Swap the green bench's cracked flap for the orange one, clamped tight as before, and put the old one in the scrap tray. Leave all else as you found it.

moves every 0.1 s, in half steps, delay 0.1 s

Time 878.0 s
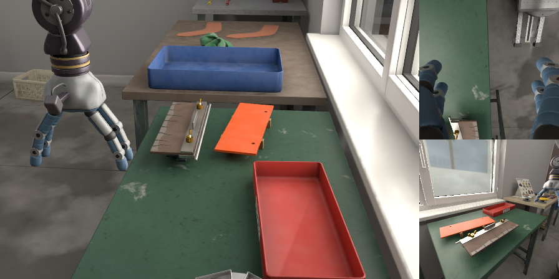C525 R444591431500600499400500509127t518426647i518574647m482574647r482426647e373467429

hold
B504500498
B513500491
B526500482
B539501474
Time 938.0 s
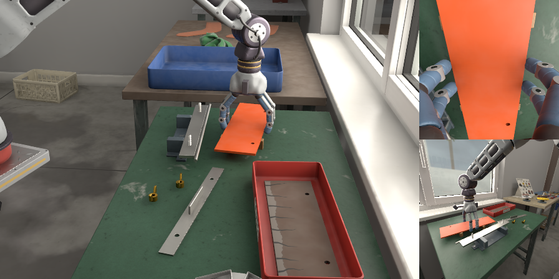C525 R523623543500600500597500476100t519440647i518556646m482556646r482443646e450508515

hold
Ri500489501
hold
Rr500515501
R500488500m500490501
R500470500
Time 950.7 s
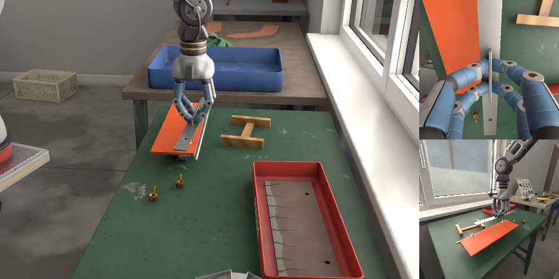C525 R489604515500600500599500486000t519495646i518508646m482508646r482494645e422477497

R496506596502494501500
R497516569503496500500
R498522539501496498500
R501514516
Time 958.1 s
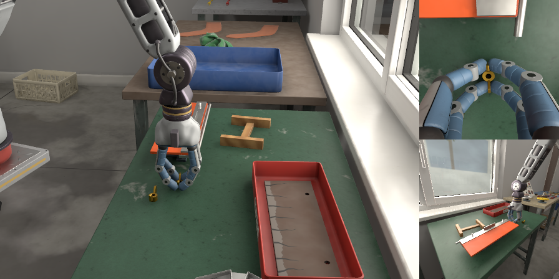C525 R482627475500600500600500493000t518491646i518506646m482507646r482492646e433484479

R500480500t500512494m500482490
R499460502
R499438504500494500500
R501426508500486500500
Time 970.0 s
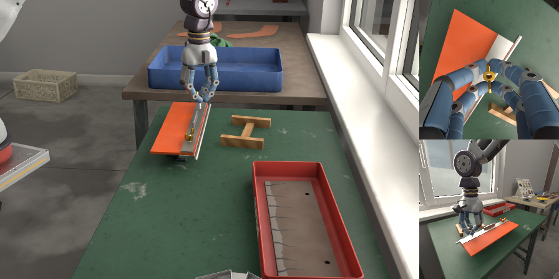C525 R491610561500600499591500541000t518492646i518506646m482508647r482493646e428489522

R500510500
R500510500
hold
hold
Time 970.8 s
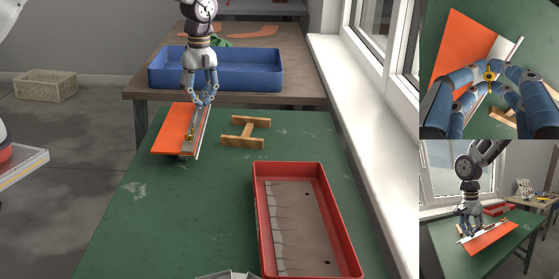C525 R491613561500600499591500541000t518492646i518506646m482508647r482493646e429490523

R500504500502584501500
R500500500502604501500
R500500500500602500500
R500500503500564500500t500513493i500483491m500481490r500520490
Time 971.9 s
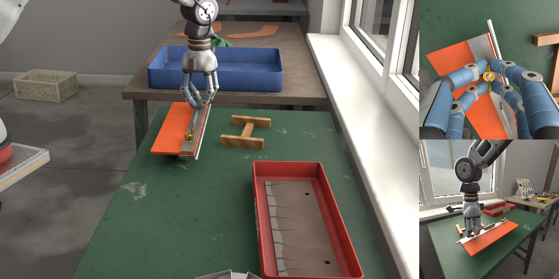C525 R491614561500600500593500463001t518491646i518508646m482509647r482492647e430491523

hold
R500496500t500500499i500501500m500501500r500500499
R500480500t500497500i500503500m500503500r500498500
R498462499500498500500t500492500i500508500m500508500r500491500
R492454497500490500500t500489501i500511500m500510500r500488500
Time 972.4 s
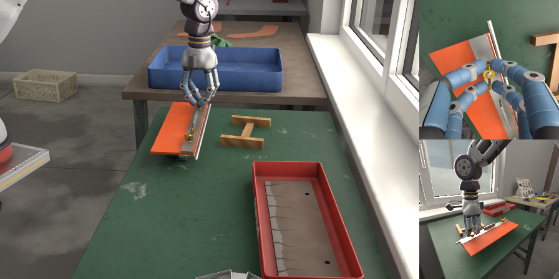C525 R491611561500600500593500463007t518488646i518510646m482512647r482490647e429490522

R483458492500480500500t500489501i500512500m500511500r500487500
R469474484500472500500t500489500i500512500m500511500r500488500
R462490478500470500500t500489500i500512500m500511500r500489500
R463504479500474500500t500489500i500512500m500511500r500489500
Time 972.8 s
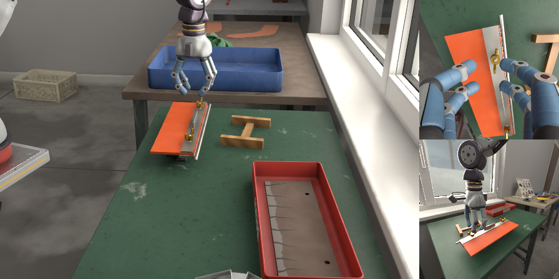C525 R487604559500600500598500478035t518474647i518524646m482525647r482475647e424485519

R472510484500480500500t500489500i500512500m500512499r500489500
R486510492500488500500t500489500i500512500m500512499r500488500
Rt500489500i500512500m500512500r500488500
Rt501489500i500511500m500511500r500488500
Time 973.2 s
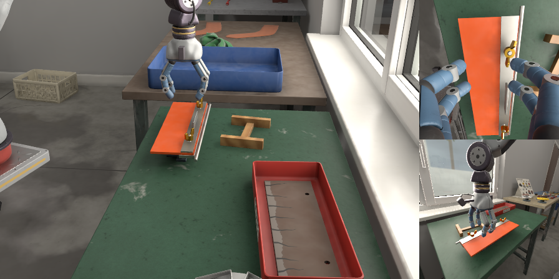C525 R482605556500600500600500491064t518459647i518539647m482539646r482461647e421482517

Rt501489500i500511500m500511500r500489500
Rt500491500i500510500m500510500r500490500
Rt500496500
hold
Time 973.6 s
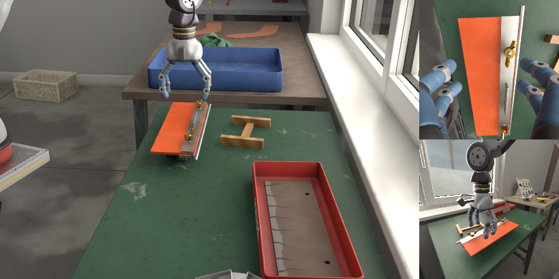C525 R482605556500600500600500491090t519446647i518552647m482552647r482448647e421482517

Rm500510500
Rm500508500
Rm500516497
Rm500520494
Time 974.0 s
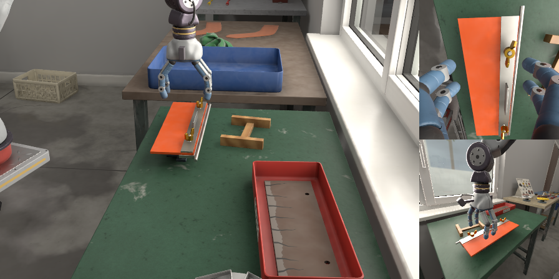C525 R482605556500600500600500491092t519446647i518554647m482561647r482446647e421482517

Rm500520493
Rm500517493
Rm500513494
Rm500510496
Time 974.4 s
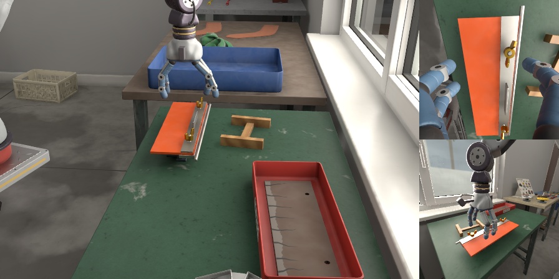C525 R482605556500600500600500491092t519446647i518554647m482584639r482446647e421482517

Rm500508496
Rm500507496
Rm500507496
Rm500506496
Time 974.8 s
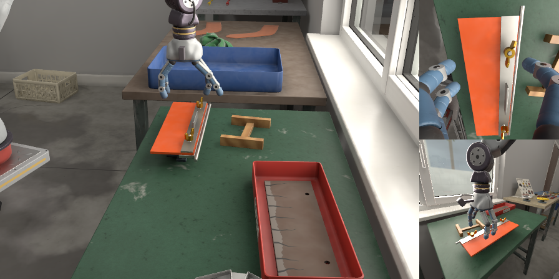C525 R482605556500600500600500491092t519446647i518554647m482595634r482446647e421482517

Rm500506496
R500502500m500505496
R499516502
R499532502
R500536500
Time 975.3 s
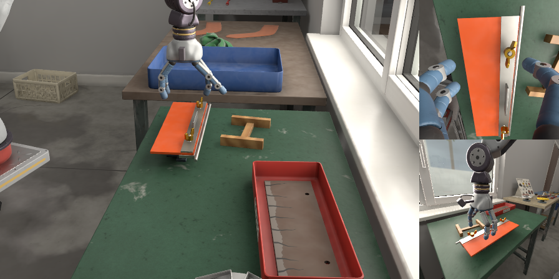C525 R482607556500600500600500491092t519446647i518554647m482603629r482446647e421482518

R498530496
R482518481
R465506470
R451500488
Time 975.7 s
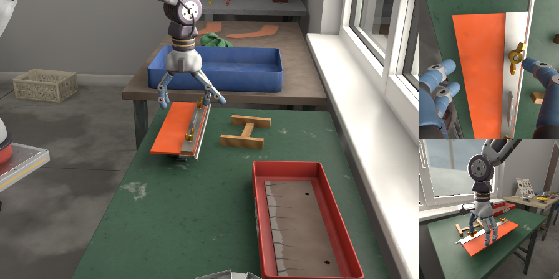C525 R480613555500600500600500491092t519446647i518554647m482604628r482446647e423484519

R448502518
R466500547
R497500559
R530502549
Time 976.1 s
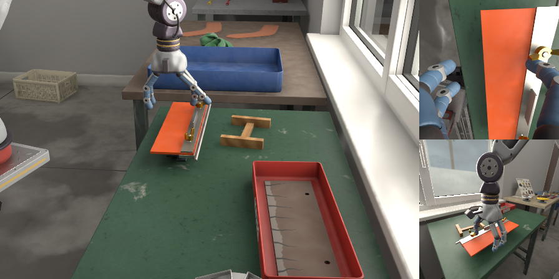C525 R471613557500600500600500490096t519446647i518558646m482604628r482446647e419481520

R552502525
R556500490
R545500462
R514500445
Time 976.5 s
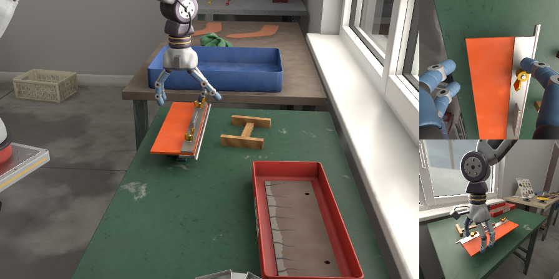C525 R480613562500600500600500491089t519446647i518551647m482604628r482446647e423486523

R483502444
R456500466
R442500493
R448500528
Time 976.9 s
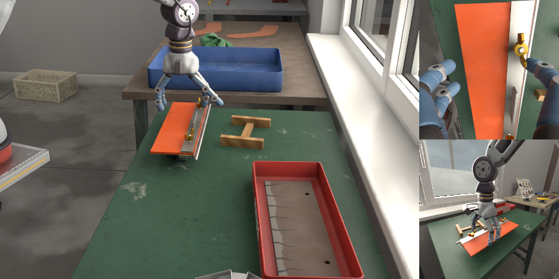C525 R478613553500600500600500491095t519446647i518557646m482604628r482446647e422483518

R471502551
R506502558
R537500547
R555500517
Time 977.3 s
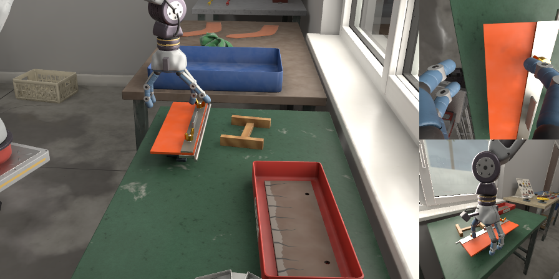C525 R472613561500600500600500490093t519446647i518554647m482604628r482446647e419483522

R558502484
R537500455
R508502441
R474500449
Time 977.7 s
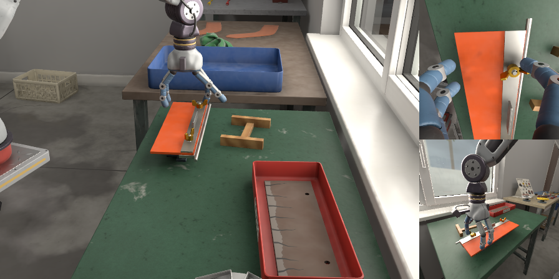C525 R482614559500600500600500491089t519446647i518551647m482604628r482446647e425486521

R450502469
R441500505
R450500535
R481500554
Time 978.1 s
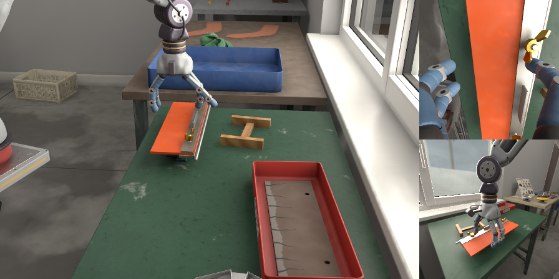C525 R474614553500600500600500491096t519446647i518558646m482604628r482446647e420482518

R514500557
R543502539
R557500511
R552502475
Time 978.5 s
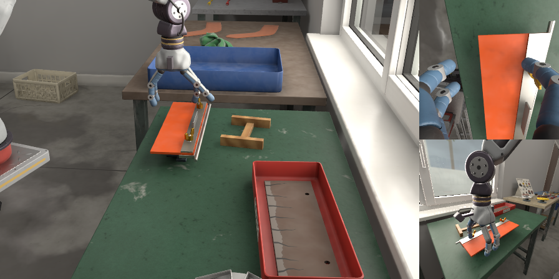C525 R475614563500600500600500490090t519446647i518552647m482604628r482446647e421485523

R534502450
R498500443
R467500451
R446500478
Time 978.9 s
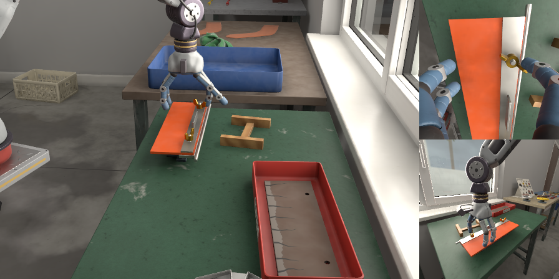C525 R482614555500600500600500491092t519446647i518554647m482604628r482446647e425485519

R441500510
R460500542
R487502559
R522502553
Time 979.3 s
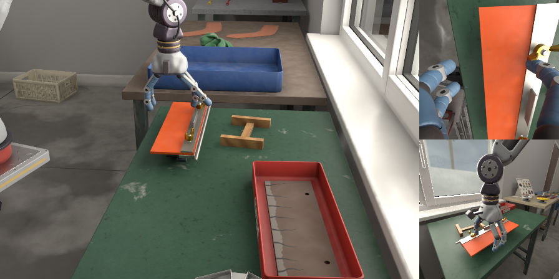C525 R472614556500600500600500491096t519446647i518558646m482604628r482446647e419482519

R547500534
R558500500
R550502468
R523502447
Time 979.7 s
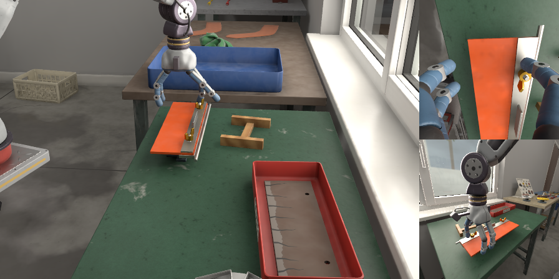C525 R479614563500600500600500491089t519446647i518551647m482604628r482446647e423486523

R491500443
R463498463
R450500489
R462502501
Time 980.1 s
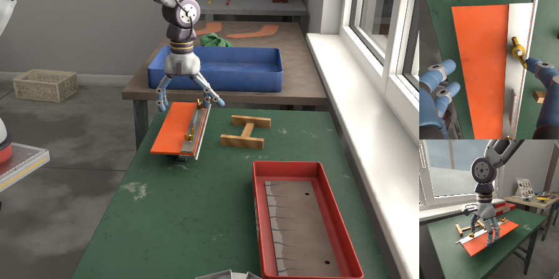C525 R479614553500600500600500491096t519446647i518558646m482604628r482446647e423484518

hold
R493500502
hold
hold
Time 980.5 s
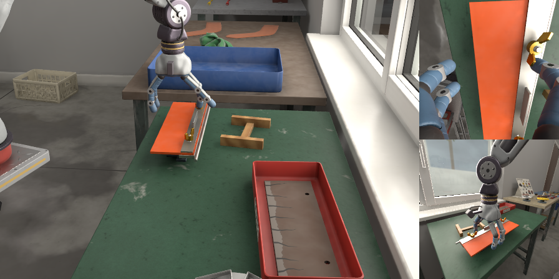C525 R474614553500600500600500491102t519446647i518564645m482604628r482446647e421482518

hold
hold
hold
hold
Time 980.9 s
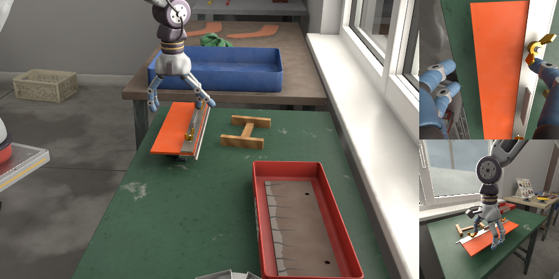C525 R474614553500600500600500490100t519446647i518561645m482604628r482446647e421482518

hold
hold
hold
hold
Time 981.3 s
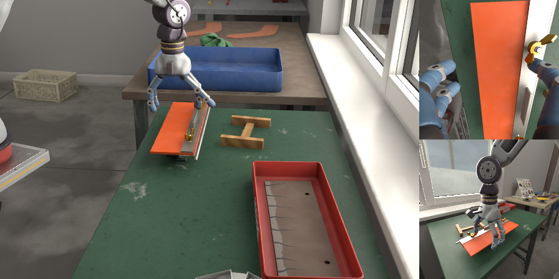C525 R474614553500600500600500490099t519446647i518560646m482604628r482446647e421482518

hold
hold
hold
hold
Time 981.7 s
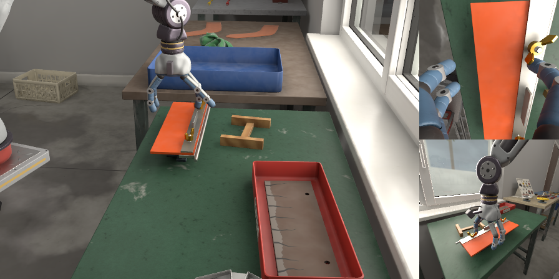C525 R474614553500600500600500490098t519446647i518560646m482604628r482446647e421482518

R500478500
R500458497
R500452480
R502462458
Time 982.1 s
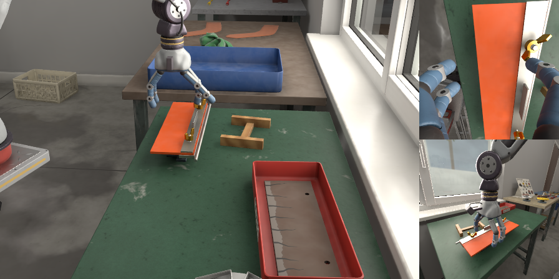C525 R474610553500600500600500490095t519446647i518556646m482604628r482446647e418480517

R504472430
R506484411
R507492399
R507498396
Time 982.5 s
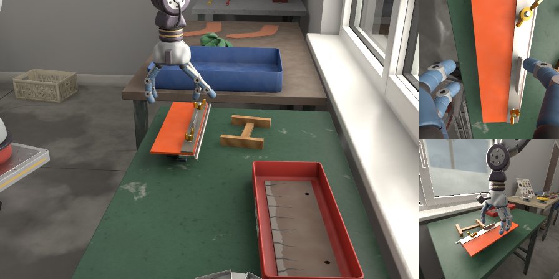C525 R475604540500600501600500491093t519446647i518554647m482604628r482446647e414476508

R505500395
R505502395
R506502401
R505504408
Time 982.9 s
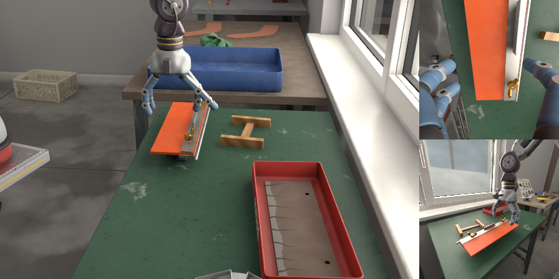C525 R476603518500600501600500491092t519446647i518554647m482604628r482446647e413473498

R504508430
R504510452
R501508476
hold
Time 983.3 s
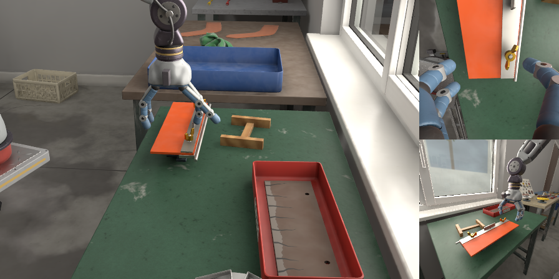C525 R477605502500600501600500491092t519446647i518554647m482604628r482446647e414473492

hold
hold
hold
R502516501
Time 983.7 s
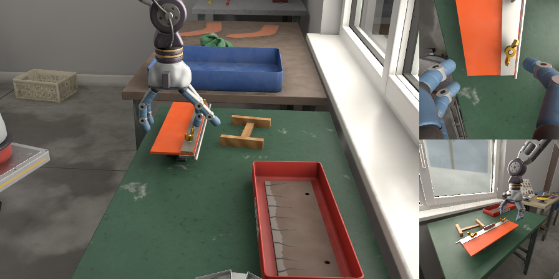C525 R477605501500600500600500491092t519446647i518554647m482604628r482446647e414473491

R500532503
R499538502
R497532498
R481520482
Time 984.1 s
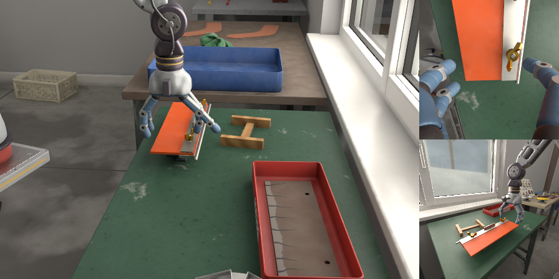C525 R477610501500600500600500491092t519446647i518554647m482604628r482446647e418475492

R464506472
R451498492
R452500523
R470502548
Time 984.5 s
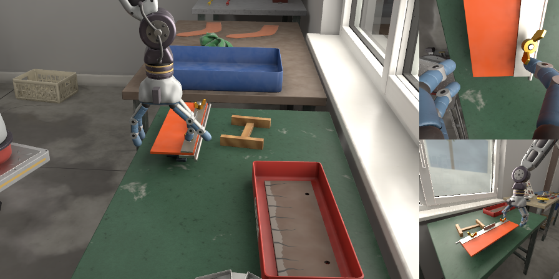C525 R470613498500600501600500491095t519446647i518557646m482604628r482446647e416473491

R500502558
R534500547
R556500523
R555502487
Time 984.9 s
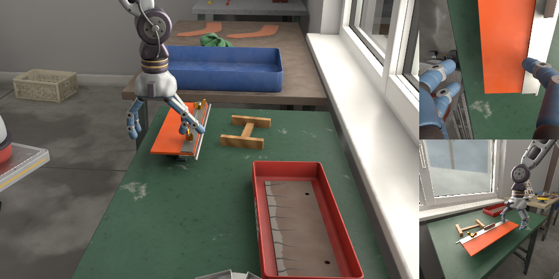C525 R469613508500600500600500490091t519446647i518552647m482604628r482446647e415474496

R540502458
R510500442
R479500446
R452500468498500499500
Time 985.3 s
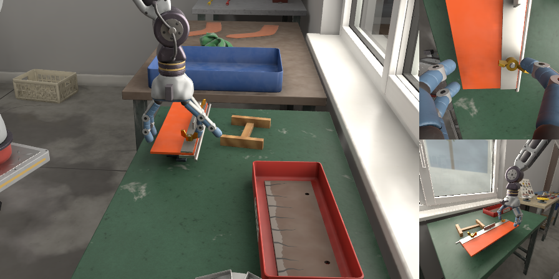C525 R477613502500600500600500491091t519446647i518553647m482604628r482446647e420476493

R440502499
R451500533
R476500554
R510502556
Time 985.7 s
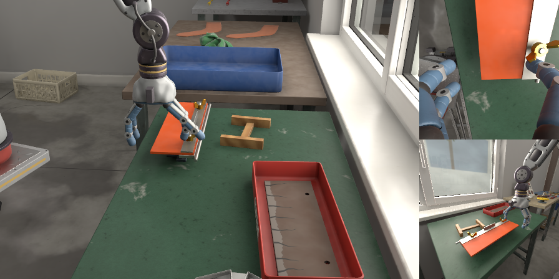C525 R467613501501600500600499491096t519446647i518558646m482604628r482446647e414473492

R540500543
R557500511
R556500480
R532502452
